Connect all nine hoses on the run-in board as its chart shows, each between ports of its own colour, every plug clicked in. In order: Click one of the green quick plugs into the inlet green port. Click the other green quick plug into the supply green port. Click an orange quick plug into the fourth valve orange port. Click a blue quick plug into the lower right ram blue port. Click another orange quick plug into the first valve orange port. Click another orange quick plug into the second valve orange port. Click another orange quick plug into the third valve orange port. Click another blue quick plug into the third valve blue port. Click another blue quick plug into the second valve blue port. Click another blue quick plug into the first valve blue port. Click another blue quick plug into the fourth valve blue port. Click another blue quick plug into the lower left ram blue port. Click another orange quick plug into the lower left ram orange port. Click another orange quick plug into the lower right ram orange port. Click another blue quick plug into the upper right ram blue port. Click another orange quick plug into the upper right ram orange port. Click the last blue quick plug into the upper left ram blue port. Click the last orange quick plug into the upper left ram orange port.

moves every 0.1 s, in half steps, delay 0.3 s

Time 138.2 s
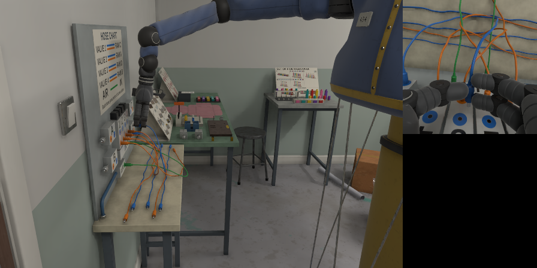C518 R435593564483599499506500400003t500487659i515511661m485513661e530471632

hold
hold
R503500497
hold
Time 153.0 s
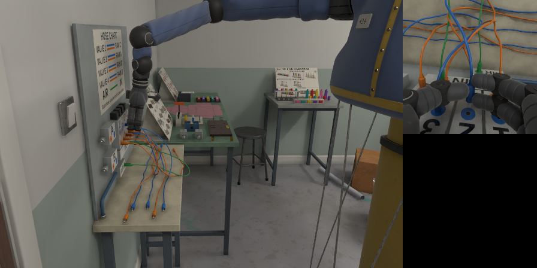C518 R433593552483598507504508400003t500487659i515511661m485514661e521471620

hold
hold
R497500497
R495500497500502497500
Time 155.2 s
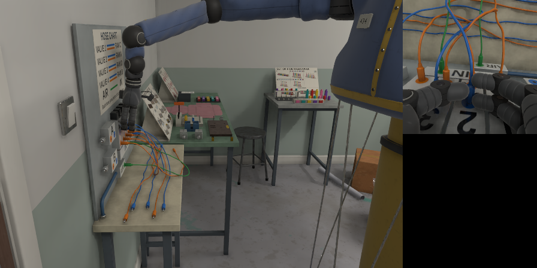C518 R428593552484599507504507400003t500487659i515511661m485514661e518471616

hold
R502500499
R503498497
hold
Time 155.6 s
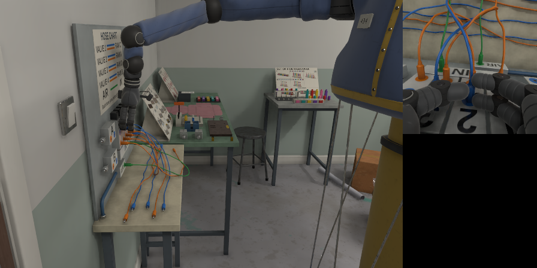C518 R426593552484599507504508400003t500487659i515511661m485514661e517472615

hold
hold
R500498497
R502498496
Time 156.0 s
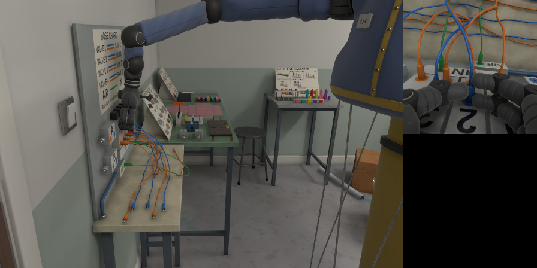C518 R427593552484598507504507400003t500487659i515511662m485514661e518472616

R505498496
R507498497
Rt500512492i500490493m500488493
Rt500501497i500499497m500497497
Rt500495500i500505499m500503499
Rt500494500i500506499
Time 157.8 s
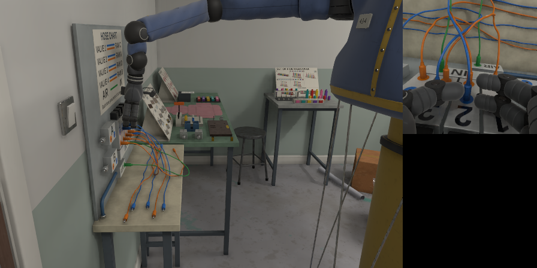C518 R431588549484599505511507401014t500481658i515518660m485517660e519470618

R527516435499460498500
R524528437497460500500
R523540443497460500500
R524548447497460500500
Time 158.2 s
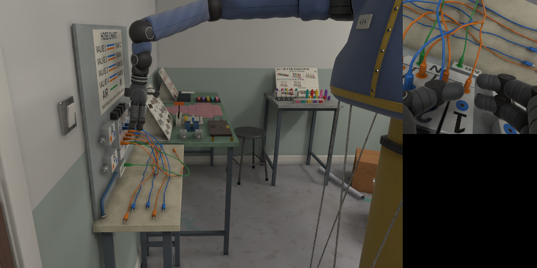C518 R435588539483599500534506406014t500481658i515518660m485517660e519469617

R523552448497460500500
R522554451497460500500e485534471
R522558454497460500500e484536467
R522558457497460500500e484538467
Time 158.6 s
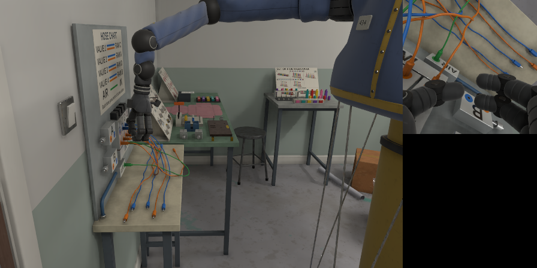C518 R440597527484599494560505420014t500481658i515518660m485517660e516472613

R525562457497460500500e486538470
R523560458497460500500e484544464
R520556458499462498500e486538463
R522560460499462498500
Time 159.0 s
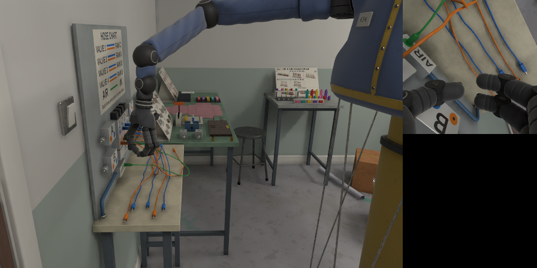C518 R444610518488599489581504441014t500481658i515518660m485517660e513477608

R522560457499460498500
R520558458497460500500
R522560457497460500500
R522558460499462498500
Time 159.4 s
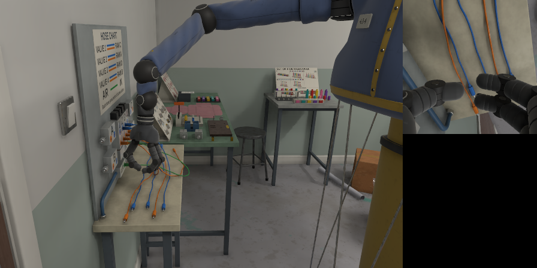C518 R448623509493599486594502467014t500481658i515518660m485517660e510482601

R520552461499464498500
R518546468499470498500
R514534476500478500500
R509520483500486500500e491520463
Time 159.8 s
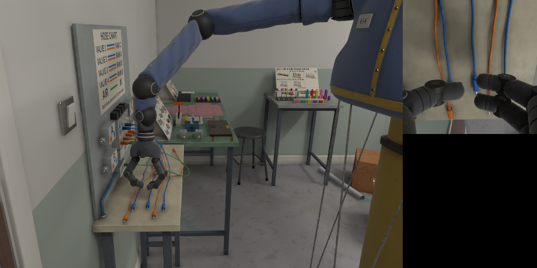C518 R452636499499599483600501498014t500481658i515518660m485517660e506490589

R507508492
hold
hold
hold
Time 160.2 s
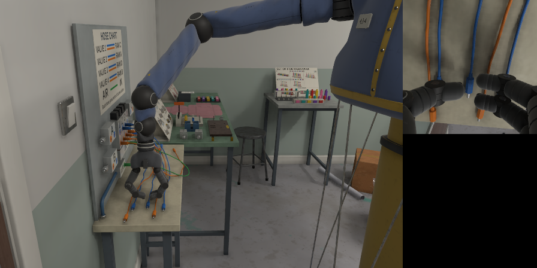C518 R453641496502599483600500510014t500481658i515518660m485517660e505492584

hold
hold
R503502497
R502502499
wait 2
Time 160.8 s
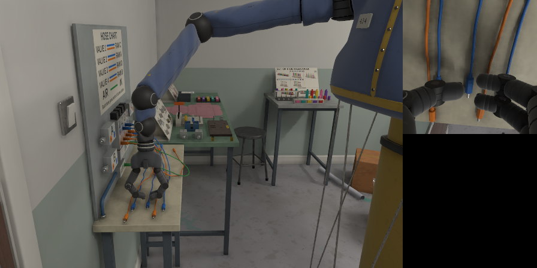C518 R453641496502599483600500510014t500481658i515518660m485517660e505491584

R503500497
R503504497
R505508496500502500500
R505512496500504500500
R505516496
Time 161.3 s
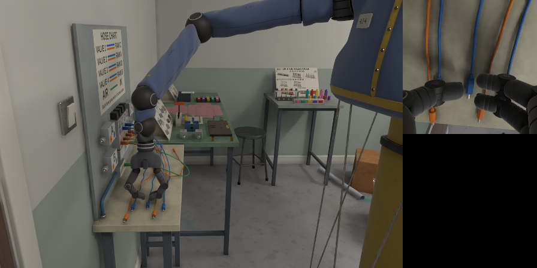C518 R453642496502599483600500510014t500481658i515518660m485517660e505492584

R503516497
R503516497
R503512497
R504510499
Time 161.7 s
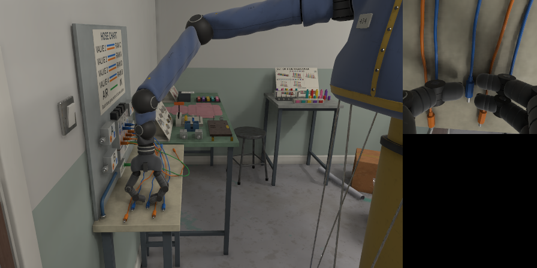C518 R453645496501598483600500508014t500481658i515518660m485517660e505494583

R503506500
hold
hold
Rt500506500i500495500m500495500
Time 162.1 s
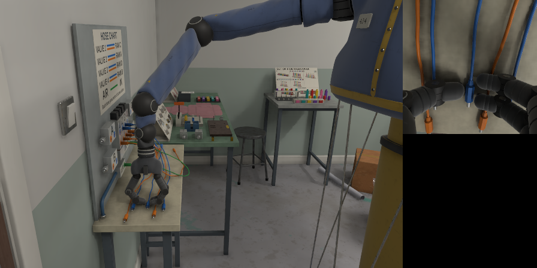C518 R453647495501598483600500508013t500481658i515517660m485517660e505495582

hold
Rm500495500
Rt500504500i500496500m500495499
Rt500498500i500495500m500500499
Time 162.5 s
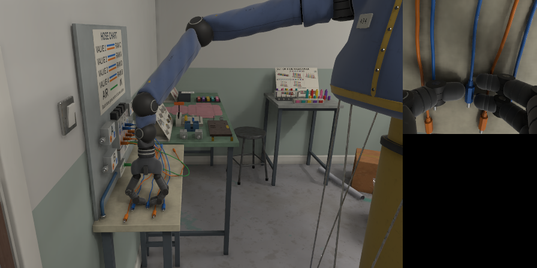C518 R453647496501598483600500508009t500484658i515516660m485515660e505496582

Rt500499499i500500501m500499499
Rt500503498i500498499m500496498
hold
R503498497i500498499
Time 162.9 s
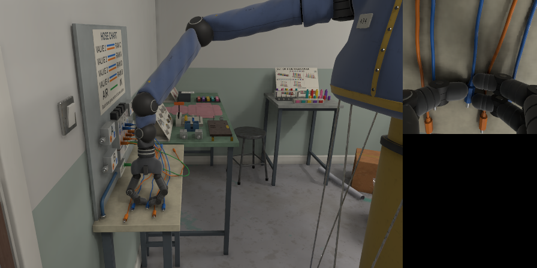C518 R453647496501598483600500508005t500485659i515512660m485513660e505495582

R503488497t500504498m500496498
R503478497m500495498
R503472500t500505498i500497499
R504470499
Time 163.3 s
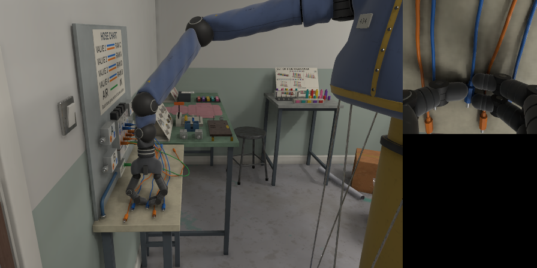C518 R453647495501598483600500508004t500486658i515512660m485513661e505495582

R503468497t500506497i500496498m500494497
R503474497
Rt500507496i500495497m500492496
hold
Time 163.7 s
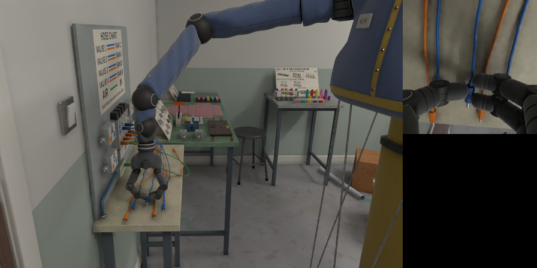C518 R454641496501598483600500508004t500486659i515512660m485513661e505492584

R502500499
Rt500508496i500494497m500491496
R503496500500504500500
R503488503500508500500t500509494i500493496m500490495
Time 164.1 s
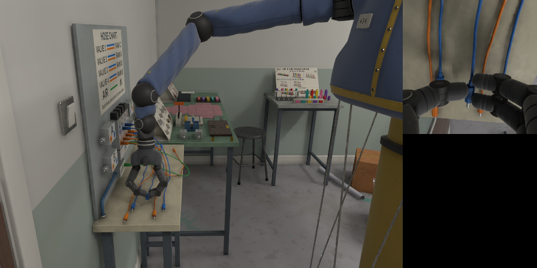C518 R454639496501598483600500508004t500486659i515512660m485513661e505491585

R499478508501514502500
R497464512501522502500t500510494i500492496m500489494
R497454518501530502500e508490527
R496444524501536502500t500511493i500491495e511484532
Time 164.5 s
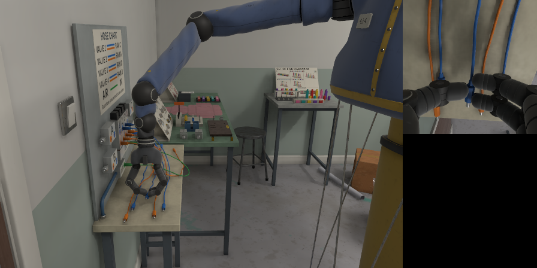C518 R453637496501598483600500504004t500486659i515512660m485513661e505490586

R494440525501540502500
R494438525501540502500t500512492m500488493
R494442525503540500500
R493444526503540500500t500513492i500490494m500487493
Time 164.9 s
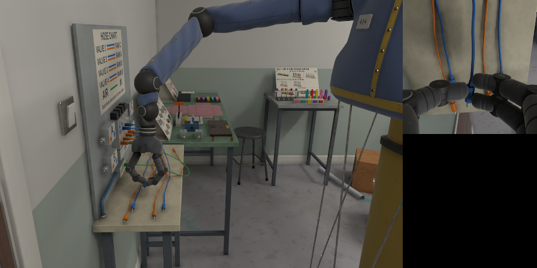C518 R451625502494598484597502477003t500486659i515512660m485513661e508484596

R493446529501540502500
R490450536501540502500
R488452540503540500500t500514491i500489494m500486492
R487456544503538500500e509492518
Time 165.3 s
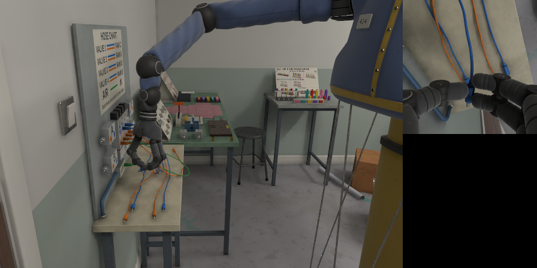C518 R450615507490599486588503453003t500487659i515512660m485513661e510481601

R487458544503538500500t500515490i500488493m500485491e509492518
R488460546503540500500e511492520
R488460546503540500500t500516489i500487492m500484491e511494520
R485456545503540500500
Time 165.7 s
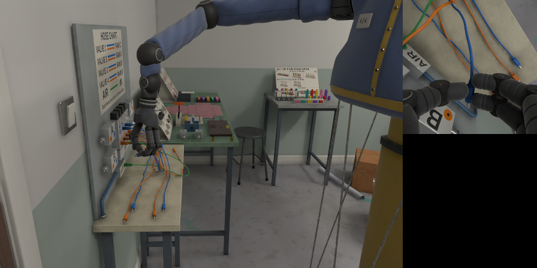C518 R446604518485598491569504428003t500487659i515512660m485513661e514476609

R486458547503540500500
R485456545503540500500t500518488i500486491m500483490
R489466544503540500500
R490478542503540500500
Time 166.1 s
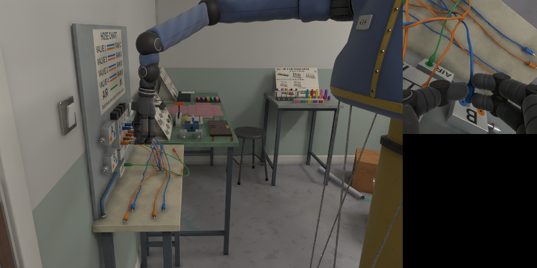C518 R442595528483598497545505411003t500487659i515512660m485513661e517473614

R486492534504536499500
R482506522504530499500
R480514513503522500500e484518474
R478514505501512502500e486516476
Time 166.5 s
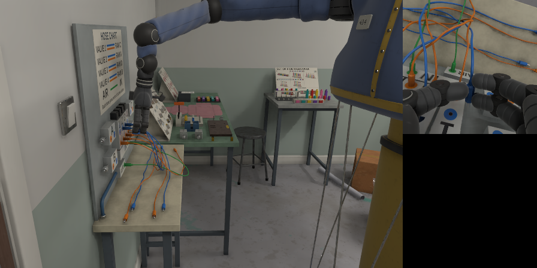C518 R439590537483598503518506402003t500487659i515512660m485513661e518471616

R480506501500506500500
R488502497
R495498497
R500498497501500502500
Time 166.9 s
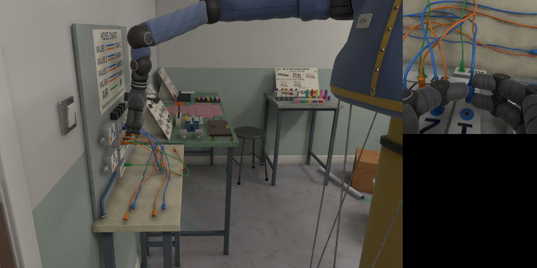C518 R434593540483598506507507400003t500487659i515512660m485513661e516472613

hold
hold
hold
R500500497
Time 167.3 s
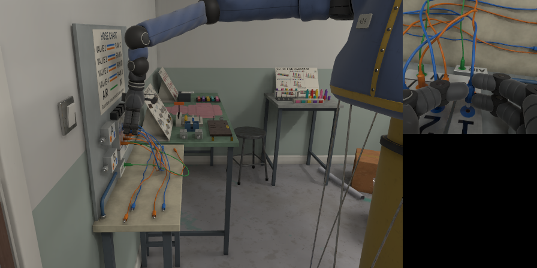C518 R433593540483598506506507400003t500487659i515512660m485513661e516472612

R497500497
R495500497
R492500496
R492498496
R492498496
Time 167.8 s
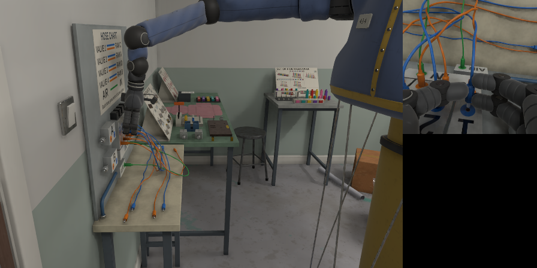C518 R432593540483598506507507400003t500487659i515512660m485513661e515472612

R495498497
R495498497
hold
hold
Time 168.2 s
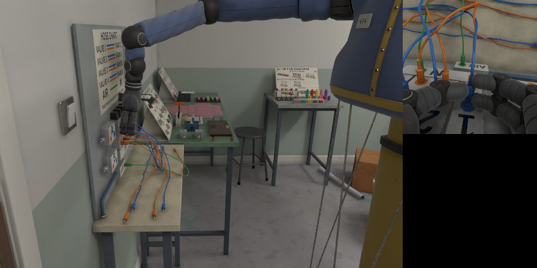C518 R429593540483598506507507400003t500487659i515512660m485513661e515472611

hold
hold
hold
R497498497
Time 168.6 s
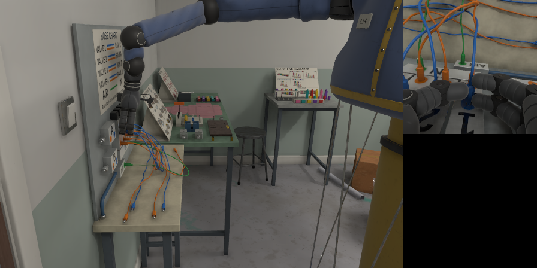C518 R429593540483598506507507400003t500487659i515512660m485513661e514473610

R493498495
R489498496
R486498496
R483496495
R485496497
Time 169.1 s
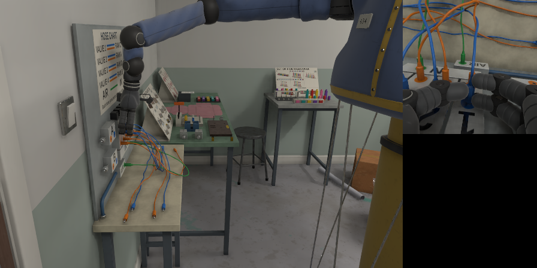C518 R428593540483598506507507400003t500487659i515512660m485513661e514473609

R488496497
hold
hold
R497496497
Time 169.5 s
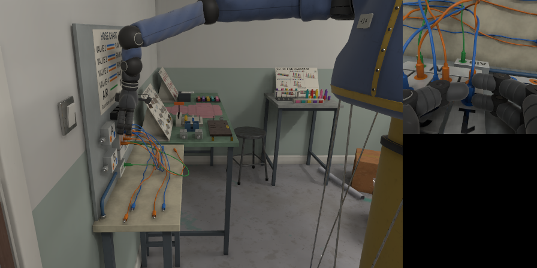C518 R427593540484598506507507401003t500487659i515512660m485514661e513473608

R505496496i500486491
R507496497t500512491i500490493m500487492
Rt500503496i500499497m500496496
Rt500496499i500505499m500503498
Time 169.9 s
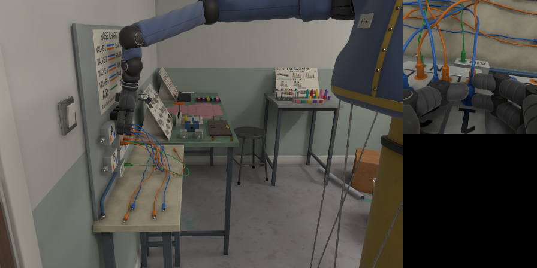C518 R427593540483598506507507400003t500487659i515512660m485513661e514473609

Rt500495500i500506500m500504499
Rt500494501i500506501m500505500
Rt500497501i500503501m500503501
Ri500501500m500501500
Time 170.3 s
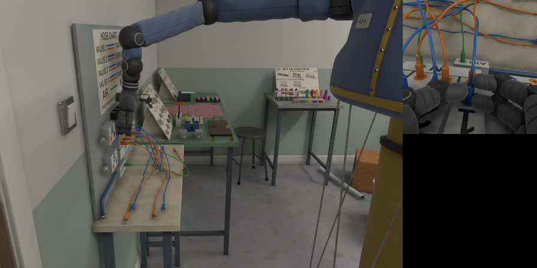C518 R427593539483598506507507400006t500485658i515513659m485514660e514473609

R503498497
R507488497
R513478497
R515480503500504500500
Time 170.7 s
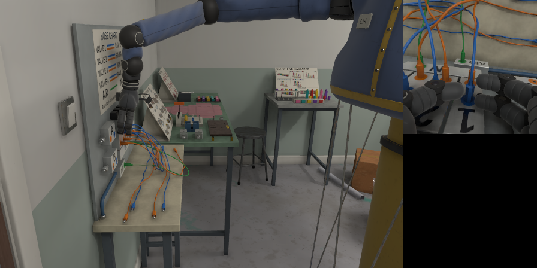C518 R427592539483598506507507400014t500481659i515517660m485517660e514473609

R517488512500510500500
R521492529500518500500
R526492546500524500500
R530492566500530500500
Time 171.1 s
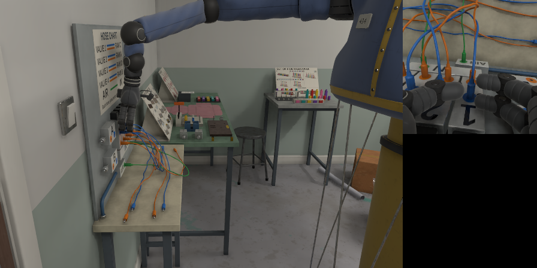C518 R429589541483598506503507400014t500481659i515517660m485517660e515471612

R528494580500536500500e527506540
R527496591500540500500e527504540
R521498593500540500500
R517504594499540498500
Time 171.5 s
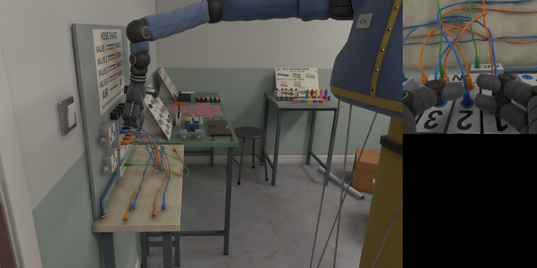C518 R434588552484598509486507401014t500481659i515517660m485517660e519471618

R513506592499540498500
R513520592500540500500
R510528589501540502500e517524517
R508538586501540502500e509528508
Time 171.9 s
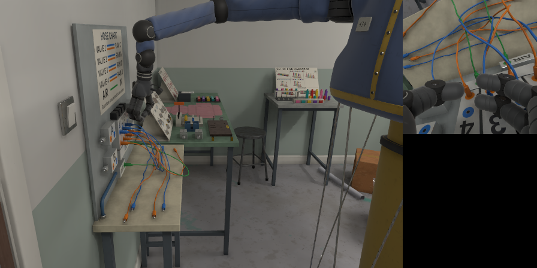C518 R437588572487598512458505409014t500481659i515517660m485517660e527471629

R508544583500540500500e505530503
R511552584500540500500e503538500
R508550583501540502500e500536497
R505552580501540502500
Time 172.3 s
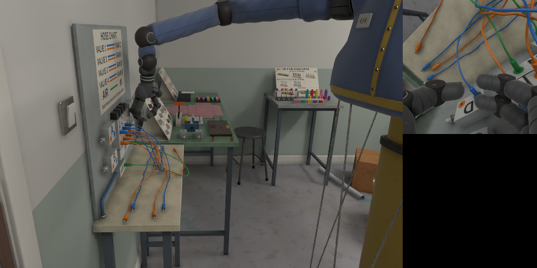C518 R439596594491598515431505428014t500481659i515517660m485517660e534475637

R506558575501540502500
R505562570500538503500
R506568565500538503500
R505574560501540502500
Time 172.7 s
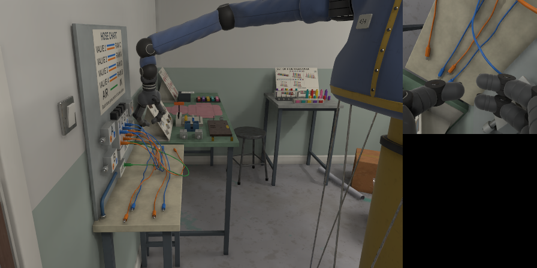C518 R439606609495598517415505448014t500481659i515517660m485517660e537478639

R503580554501540502500
R501580553501540502500e462564443
R503576552501538502500
R502566544501532502500
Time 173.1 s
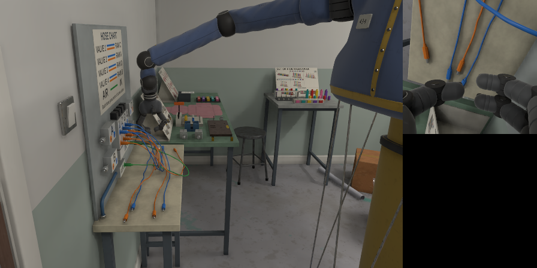C518 R440621623500598518403504475014t500481659i515517660m485517660e537486638

R506556536500526503500
R504538525500520503500
R507524515501512502500
R505510506501506502500
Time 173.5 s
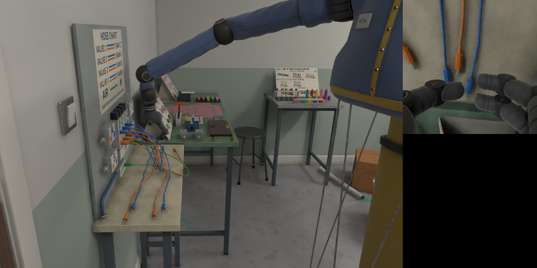C518 R439637634505598517400505500014t500481659i515517660m485517660e534495633

hold
hold
R505500496
hold
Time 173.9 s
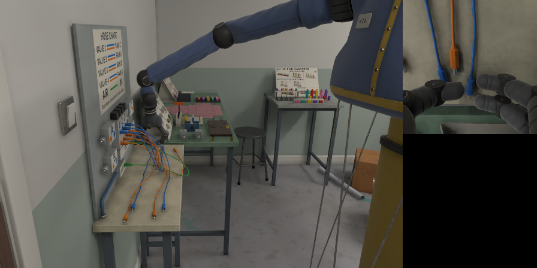C518 R439642638505598517400503509014t500481659i515517660m485517660e533499631

R504504499500502500500
R504510502
R504514502502504499500
R504514502
R504514499500502500500
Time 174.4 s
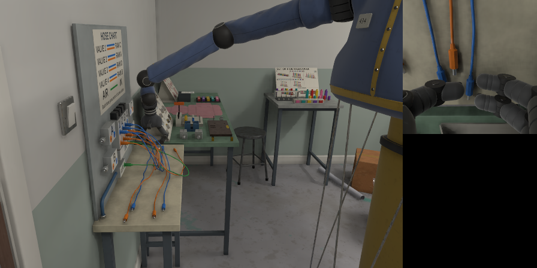C518 R439642638505598517400503509014t500481659i515517660m485517660e533499631

R504516499
R506514498
R506512498
R507508499
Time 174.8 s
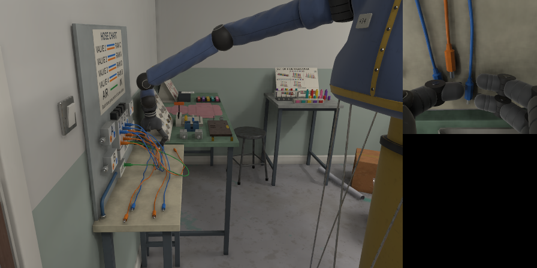C518 R439646638505598517401503511014t500481659i515517660m485517660e532502629

hold
Rt500505500i500495500m500495500
hold
Rm500495500
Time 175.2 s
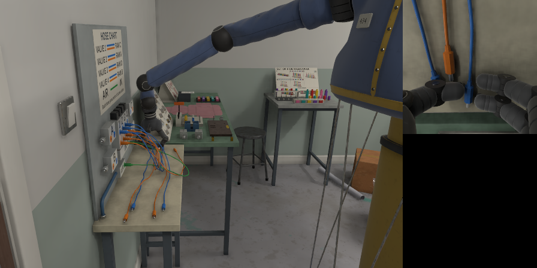C518 R439647638506598517401504511013t500482658i515517660m485517660e532503628

Rt500503501i500495500m500495500
Rt500498501i500495500m500499500
Ri500495500m500500499
Ri500495500
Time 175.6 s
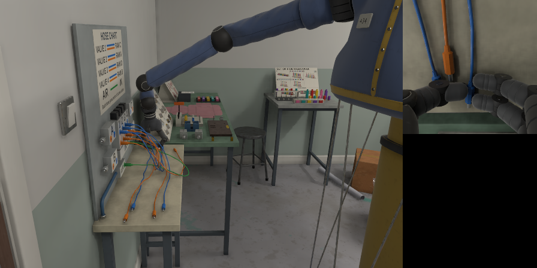C518 R439647638506598517401504511005t500486658i515513660m485514661e531503627

Rt500503499i500498498m500496498
R507500499i500499499
R507492499
R506482498t500504498i500498498
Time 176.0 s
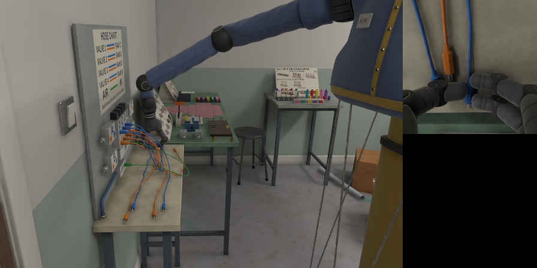C518 R439647638506598517401504511004t500485658i515509660m485513660e531503627

R506472498t500505498i500497498m500495498
R506468498
R505468496e472508461
R505474496t500506497i500496497m500494497
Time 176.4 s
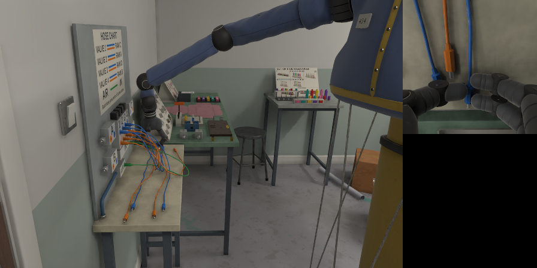C518 R439645638505598517401503511003t500485658i515510660m485513660e532502629

hold
hold
Rt500507496i500494497m500493496
hold
